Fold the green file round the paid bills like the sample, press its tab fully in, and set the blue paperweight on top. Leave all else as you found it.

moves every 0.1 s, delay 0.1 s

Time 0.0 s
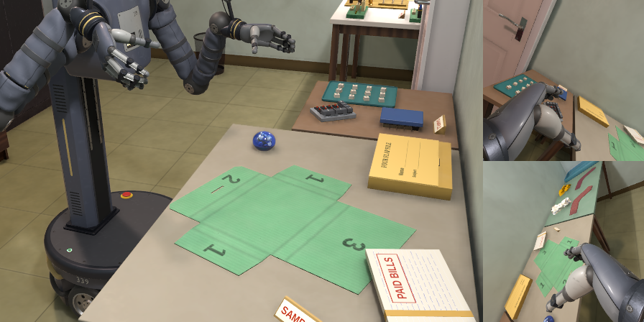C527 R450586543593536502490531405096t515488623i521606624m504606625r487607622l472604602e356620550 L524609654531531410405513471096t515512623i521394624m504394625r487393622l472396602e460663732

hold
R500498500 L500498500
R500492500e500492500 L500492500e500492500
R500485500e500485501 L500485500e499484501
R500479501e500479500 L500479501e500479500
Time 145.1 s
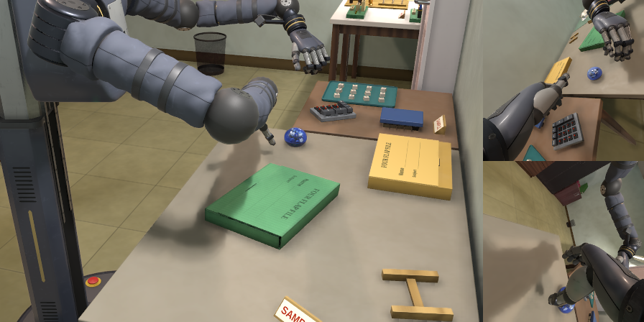C527 R515647581536587534456484588082t515498624i521595626m504595626r488596622l473596606e495590469 L547626634513598484461520590000t565404580i523439592m505438596r488442591l470448579e457590673

R500508500
hold
hold
hold
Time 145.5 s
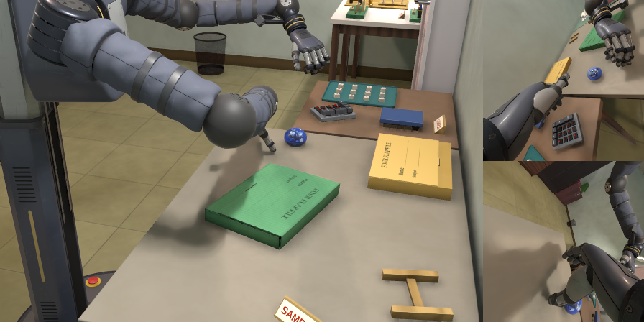C527 R515649581536587534456484588082t515498624i521595626m504595626r488596622l473596606e495591469 L547626634513598484461520590000t565404580i523439592m505438596r488442591l470448579e457590673

Rt500509500i500493500m500492500r500492500l500495502
Rt500512500i500489500m500488500r500488500l500492503
Rt500512500i500490500m500488500r500488500l500492502
Rt500511500i500489500m500488500r500488500l500487501
Rt500511500i500489500m500488500r500488500l500488500
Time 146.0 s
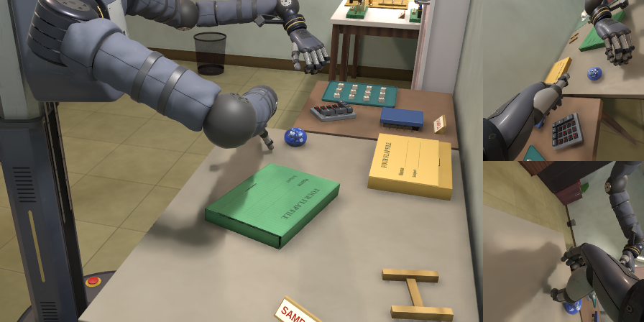C527 R515649581536587534456484588055t515512624i521583626m504581626r488581622l473585609e495591469 L547626634513598484461520590000t565404580i523439592m505438596r488442591l470448579e457590673

Rt500510500i500489500m500494500r500495500l500489500
Rt500502500i500494500m500495500r500495500l500496500
Rt500502500i500496500l500497500
Rm500499500
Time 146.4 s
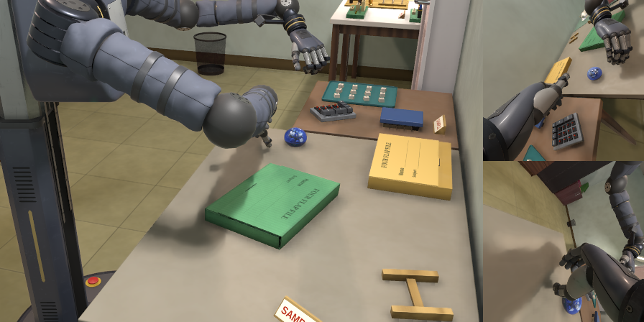C527 R515649581536587534456484588038t515519624i521572626m504573626r488574622l473575609e495591469 L547626634513598484461520590000t565404580i523439592m505438596r488442591l470448579e457590673

Rt501509499i500495499m500498499
Rt500502500i500500499m500499500
R500499500i500501500
R500492500
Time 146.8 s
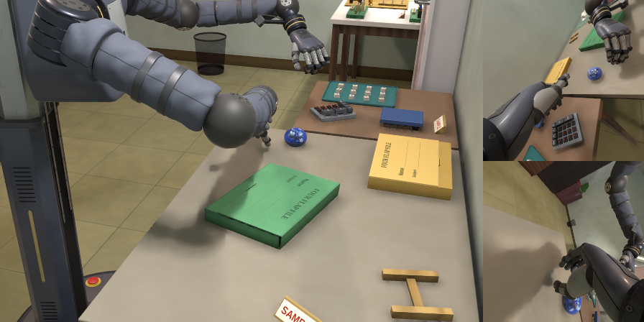C527 R515649581536587534456484588033t515523624i521570625m504571625r488572622l473574609e495591469 L547626634513598484461520590000t565404580i523439592m505438596r488442591l470448579e457590673

R499480500e505486497
R499472499
R500470499500499500500
R500477500
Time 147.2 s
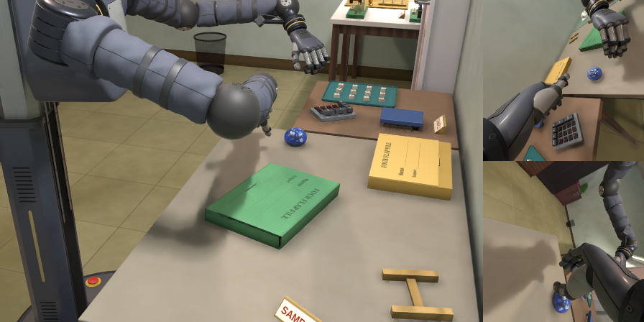C527 R514639581536587534455484588034t515522624i521571626m504571626r488572622l473574609e497584468 L547626634513598484461520590000t565404580i523439592m505438596r488442591l470448579e457590673

R500489500
hold
hold
R506501501499500501500t500496500i500504500m500504500r500504500l500504500
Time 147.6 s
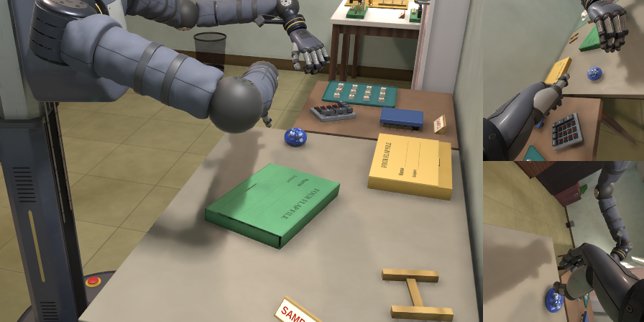C527 R515636581536587534455484588034t515522624i521571626m504571626r488572622l473574609e497583467 L547626634513598484461520590000t565404580i523439592m505438596r488442591l470448579e457590673

R511501502498499501500t500488500i500512500m500512500r500512500l500512500
R513501503497498501500t500480500i500520500m500520500r500516500l500519498
R513501502t500478500i500521500m500521500r500519500l500519496
R513500502498499500500r500515500
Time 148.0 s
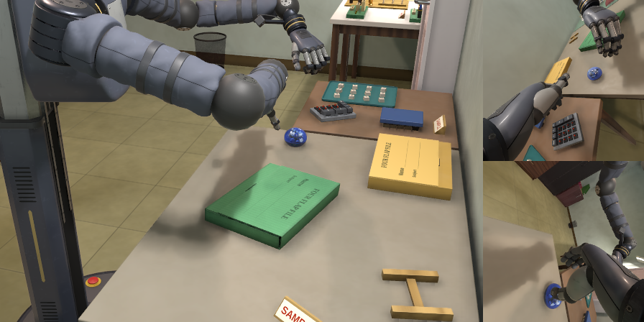C527 R520636582534588532454486588073t515503625i521591626m504591626r488589622l473593608e498583471 L547626634513598484461520590000t565404580i523439592m505438596r488442591l470448579e457590673

R513500502497499500500
R513500503497499501500
R513501502498498501500
R513501502498498500500e503498510
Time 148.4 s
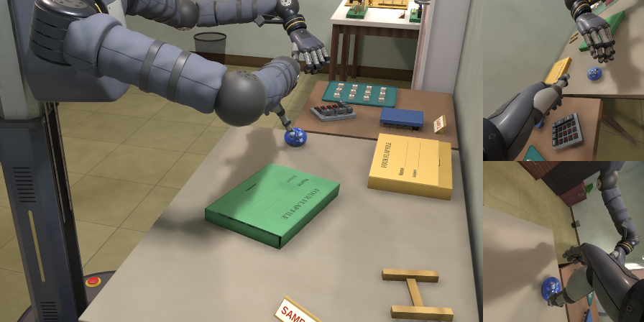C527 R526637582532590529452489587086t515496625i521597626m504597626r488598622l473598606e499583475 L547626634513598484461520590000t565404580i523439592m505438596r488442591l470448579e457590673

R512501502497499500500
R513501502497499501500
R513501502498499501500
R513501502498499500500
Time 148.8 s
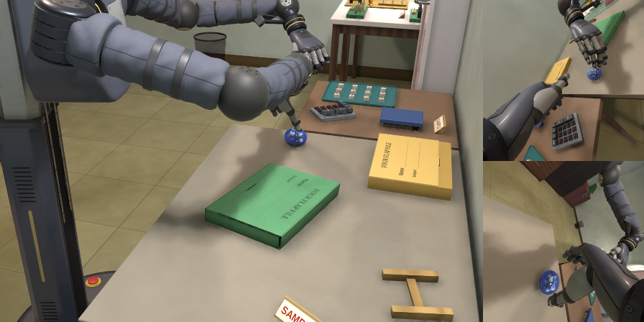C527 R531637583531592526450492586086t515496625i521597626m504597626r488598622l473598606e500582480 L547626634513598484461520590000t565404580i523439592m505438596r488442591l470448579e457590673

R512500503498499500500
R507500501498499500500
hold
R500500500500500500500
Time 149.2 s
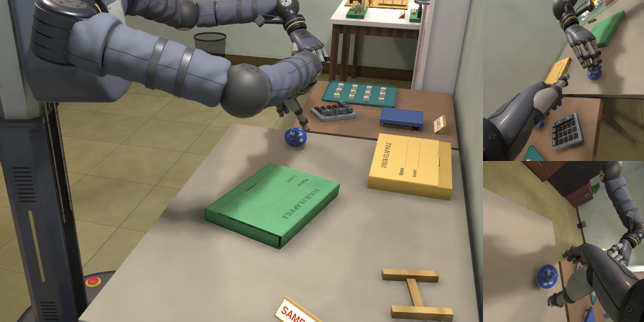C527 R535637584530592525449494586086t515496625i521597626m504597626r488598622l473598606e501582483 L547626634513598484461520590000t565404580i523439592m505438596r488442591l470448579e457590673

hold
R500501500
R501511501
R503521502
R503524502
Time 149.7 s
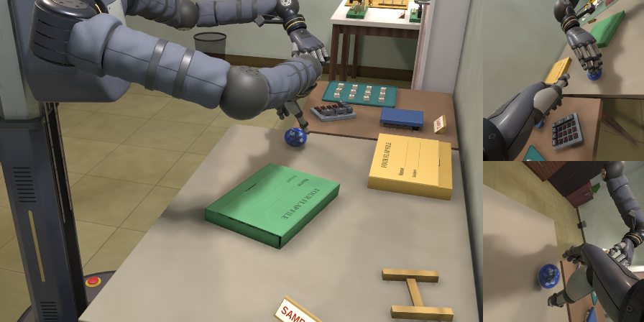C527 R535642584530592525449494586086t515496625i521597626m504597626r488598622l473598606e500585484 L547626634513598484461520590000t565404580i523439592m505438596r488442591l470448579e457590673

R502522502e497510508
R501519501
R500514500
R499508500
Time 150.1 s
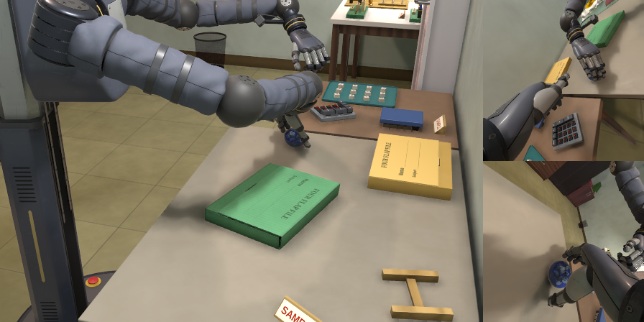C527 R536651585530592525449493586086t515496625i521597626m504597626r488598622l473598606e499590487 L547626634513598484461520590000t565404580i523439592m505438596r488442591l470448579e457590673

hold
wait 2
R500499500t500508500i500493500m500492500r500493500l500494503
R500499500500500499500t500511500i500489500m500489500r500489500l500491504
Rt500511500i500490500m500489500r500489500l500491503
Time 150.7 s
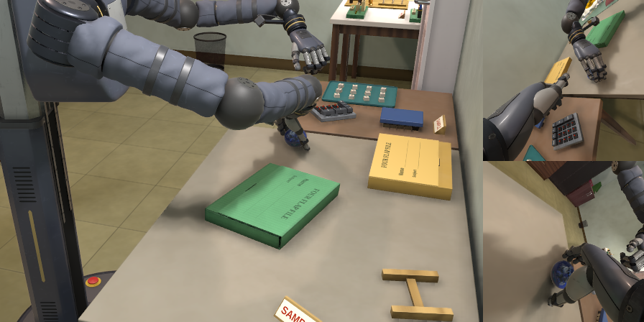C527 R536651585530592525449494586077t515500625i521592626m504592626r488594622l473595607e499590487 L547626634513598484461520590000t565404580i523439592m505438596r488442591l470448579e457590673

Rt500510500i500490500m500488500r500489500l500489501
Rt500510500i500489500m500488500r500489500l500490500
Rt500510500i500489500m500501500r500488500l499493499
Rt500501500i500501500m500500499r500496500
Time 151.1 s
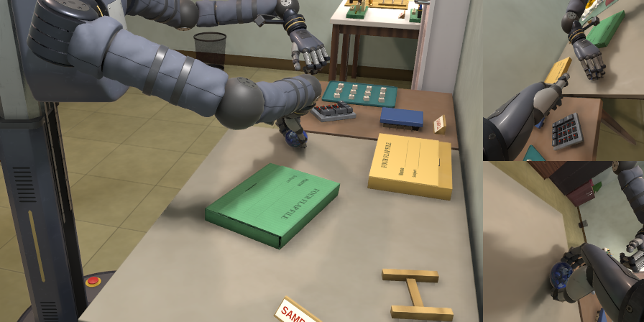C527 R536651585531592525449494586054t515511625i521579626m504580626r488579622l473580610e499590487 L547626634513598484461520590000t565404580i523439592m505438596r488442591l470448579e457590673

Rt500507499i499500499m500497498
Rt501513499i499495499m500494499
Rt501515498i500493499
R500499500t501517498i500489499m500491499r500498500l500498500
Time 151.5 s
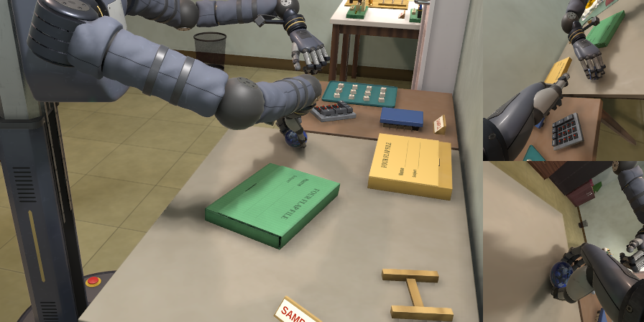C527 R536651585531592525449494586053t515513625i521580625m504581625r488577622l472578609e499590487 L547626634513598484461520590000t565404580i523439592m505438596r488442591l470448579e457590673

R500497500t500517498r500496500l500496500
R500495500
R500490500
R500484499
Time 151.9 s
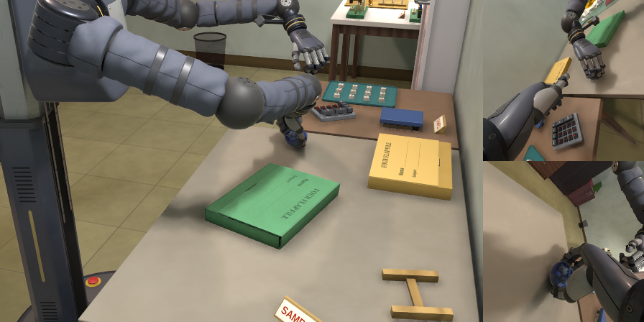C527 R536650585531592525449494586051t516513625i521579625m504580626r488573622l472575609e499589486 L547626634513598484461520590000t565404580i523439592m505438596r488442591l470448579e457590673

R499476499
R499473499
R500481500e504488497
Re502494500
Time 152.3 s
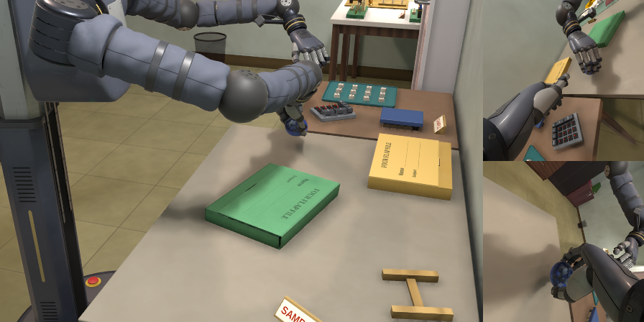C527 R536640585531592525449494586051t516513625i521579625m504580626r488573622l472574609e501584484 L547626634513598484461520590000t565404580i523439592m505438596r488442591l470448579e457590673

hold
hold
R494498476501503500500
R489496452501507500500e494492447
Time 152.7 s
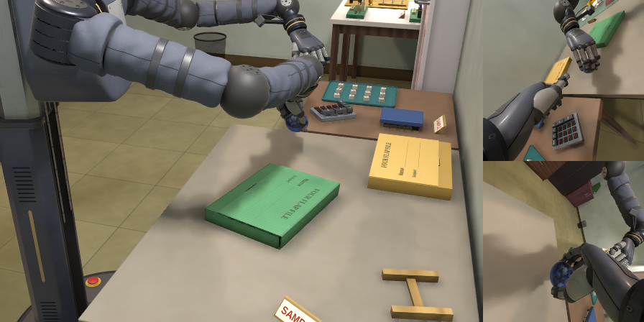C527 R536640584531592525450494586051t515513625i521579625m504580626r488573622l472574609e500583480 L547626634513598484461520590000t565404580i523439592m505438596r488442591l470448579e457590673

R487496442500508500500e489489440
R487495443500508500500e484490443
R487496445500508500500t499518498e480490446
R488496446500508501500e476490449
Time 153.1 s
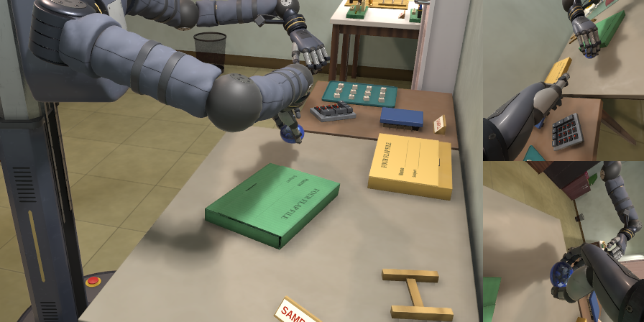C527 R530638559534592521461494592051t515513625i521579625m504580626r488573622l472574609e493578454 L547626634513598484461520590000t565404580i523439592m505438596r488442591l470448579e457590673

R488497445500508501500e472490451
R487496444500508500500
R487496445499508500500
R488496446499508501500
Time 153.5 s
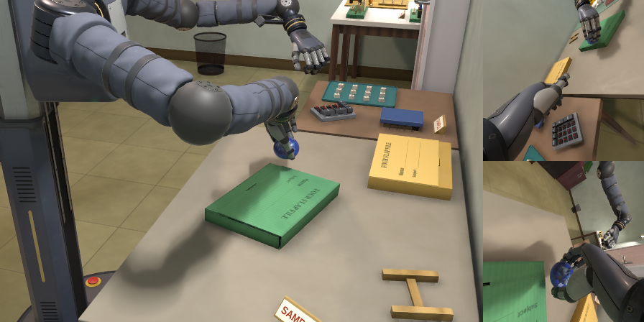C527 R524637534536592517472493596051t515513625i521578625m504580626r488573622l472574609e478574433 L547626634513598484461520590000t565404580i523439592m505438596r488442591l470448579e457590673

R488496446500508501500
R488497447500508500500
R490503457500507500500e466489477
R493509470500505501500e477493486
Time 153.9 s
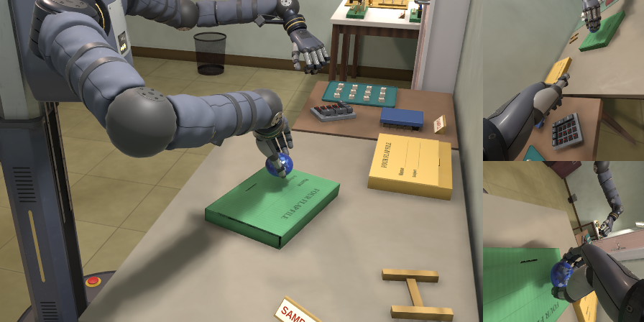C527 R518636511538592512485493599051t515513625i521578625m504580626r488573622l472574609e460570420 L547626634513598484461520590000t565404580i523439592m505438596r488442591l470448579e457590673

R497514485
R500518495
R500514500499500500500
R500508501
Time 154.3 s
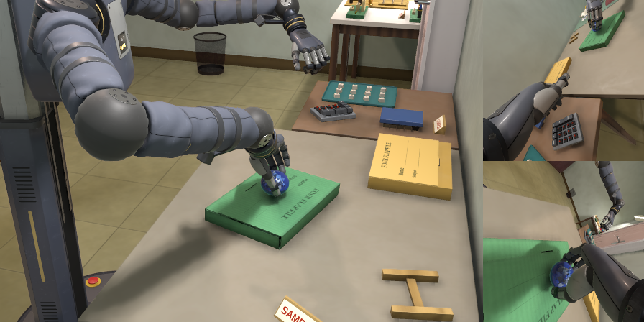C527 R517642505538592511488493599051t515513625i521578625m504580626r488573622l472574609e458572419 L547626634513598484461520590000t565404580i523439592m505438596r488442591l470448579e457590673

R500503501
hold
hold
R500500500
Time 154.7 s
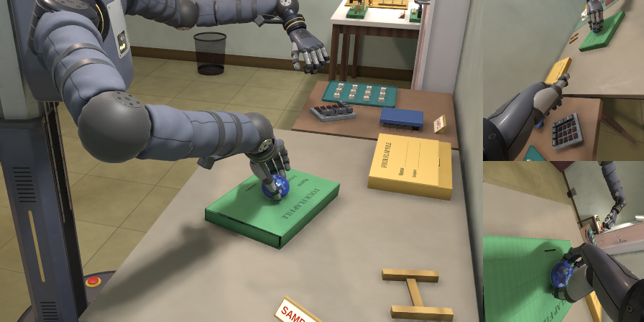C527 R517643505538592511488494599051t514513625i521578625m504580626r488573622l472574609e458572419 L547626634513598484461520590000t565404580i523439592m505438596r488442591l470448579e457590673

hold
hold
R500500500
R500499500
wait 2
Rt502518497m501492499
Rt502517498i499491499
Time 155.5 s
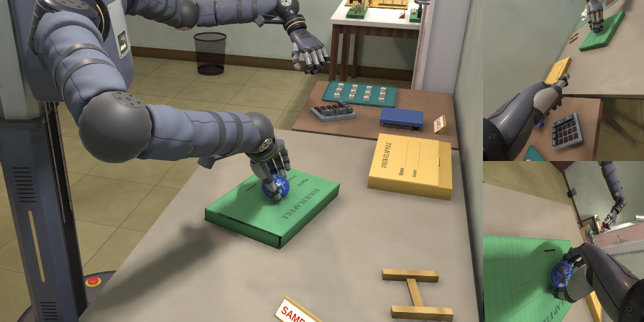C527 R517643505538592511488494599051t514513625i521578626m504580626r488573622l472574609e458572419 L547626634513598484461520590000t565404580i523439592m505438596r488442591l470448579e457590673

R500501500t500508499i500496499m500496499
R500502500t499500500i500500499m499500500
R499502500t499498500i500502500m500502500r500502500l500502500
Rt499497500i500503500m500503500r500504500l500504500
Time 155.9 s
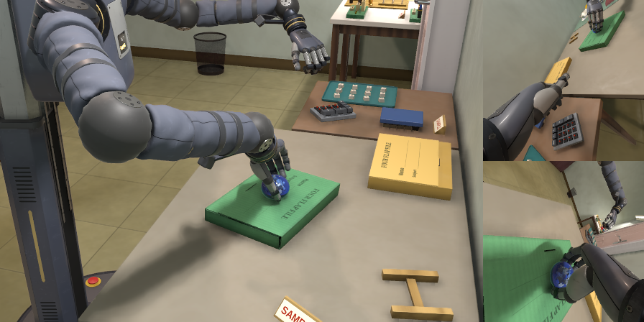C527 R517643505538592511488494599054t514511625i521579625m503581626r488573622l472574609e458572419 L547626634513598484461520590000t565404580i523439592m505438596r488442591l470448579e457590673

R500502499t500497500i500504501m500504500r500505500l500505500
Rt500493500i500508500m500508500r500513500l500512500
Rt501491500i500510500m500509500r500516500l500514499
Rr500513499
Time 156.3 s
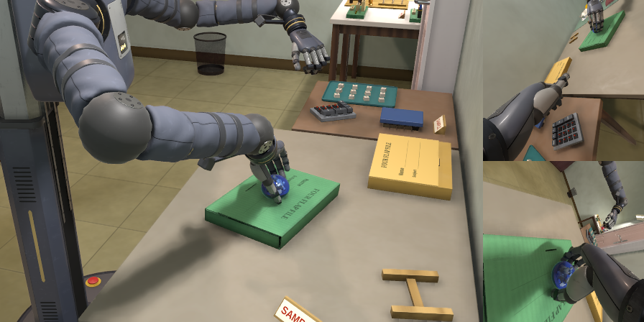C527 R517644505538592511488494599066t514506625i521586626m503588626r488584622l472586610e458572419 L547626634513598484461519590000t565404580i523439592m505438596r488442591l470448579e457590673

Rt501497500l500505498
Rm501501500l500503499
Rl500502499
R500499500
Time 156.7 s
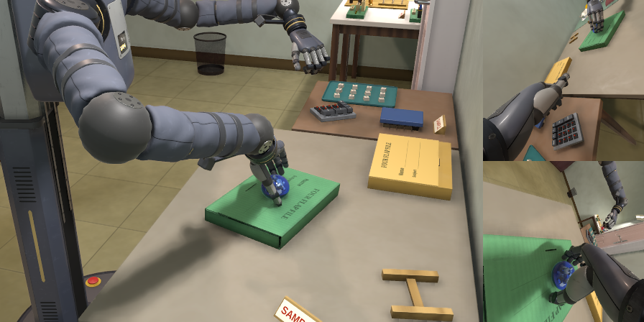C527 R517644505538592511488494599076t515501625i521592625m504592626r488593621l473593608e458572419 L547626634513598484461520590000t565404580i523439592m505438596r488442591l470448579e457590673

hold
hold
R500494500
R499485500
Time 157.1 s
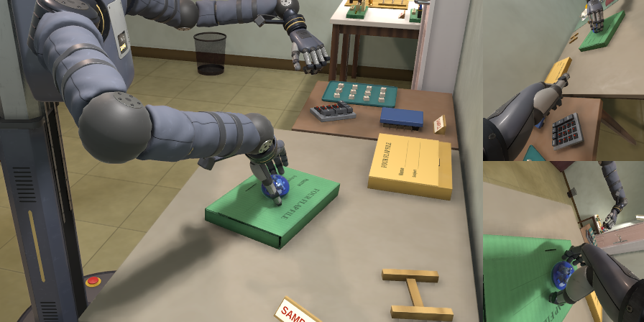C527 R517643505538592511488494599076t515501625i521592625m504592626r488593621l472594607e458572419 L547626634513598484461520590000t565404580i523439592m505438596r488442591l470448579e457590673

R498477500
R498474499
R495469498
R492462497
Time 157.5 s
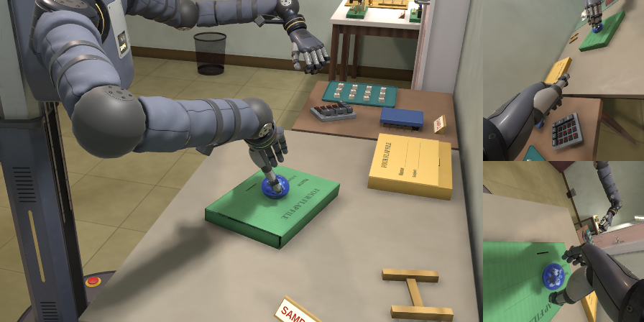C527 R516633505538592510488494599076t515501625i521592625m504592626r488593621l472594607e455568417 L547626634513598484461520590000t565404580i523439592m505438596r488442591l470448579e457590673

R489458497
R488458497
R492470498
R497488499
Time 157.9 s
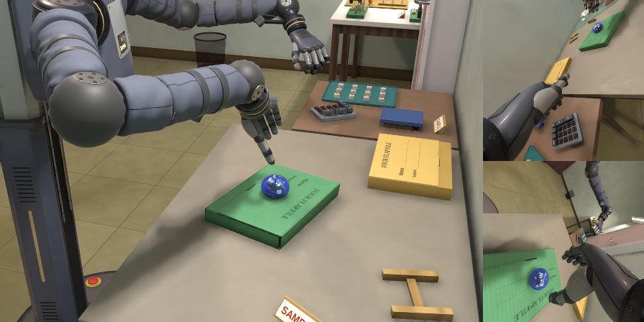C527 R512615503538592510488494599076t515501625i521592625m504592626r488593621l472594607e449563414 L547626634513598484461520590000t565404580i523439592m505438596r488442591l470448579e457590673

hold
hold
hold
R499500500
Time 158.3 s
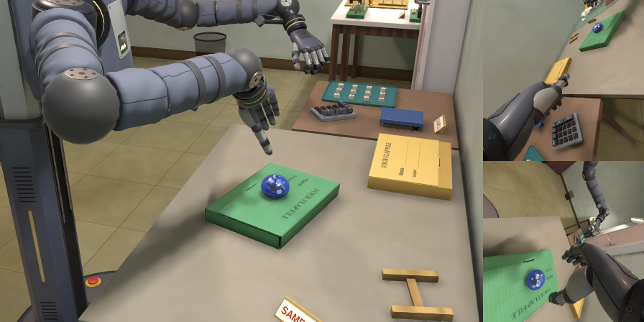C527 R511614503538592511488494599076t515501625i521592625m504592626r488593621l472594607e449563414 L547626634513598484461520590000t565404580i523439592m505438596r488442591l470448579e457590673

hold
hold
hold
hold
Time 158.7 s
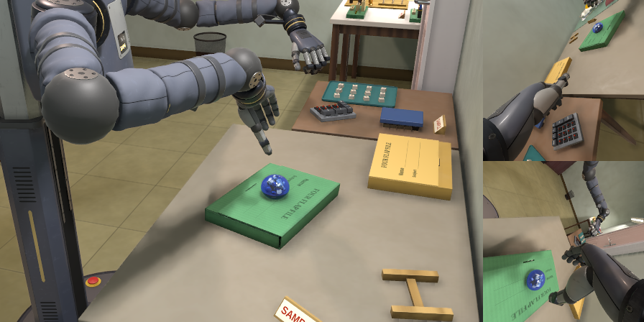C527 R511614503538592511488494599076t515501625i521592625m504592626r488593621l472594607e449563414 L547626634513598484461520590000t565404580i523439592m505438596r488442591l470448579e457590673

hold
hold
hold
hold
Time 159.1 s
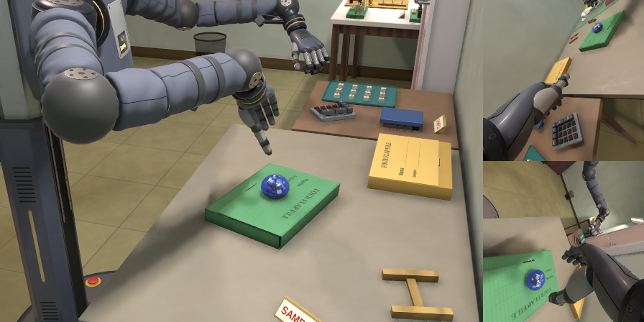C527 R511614503538592511488494599076t515501625i521592625m504592626r488593621l472594607e449563414 L547626634513598484461520590000t565404580i523439592m505438596r488442591l470448579e457590673

done
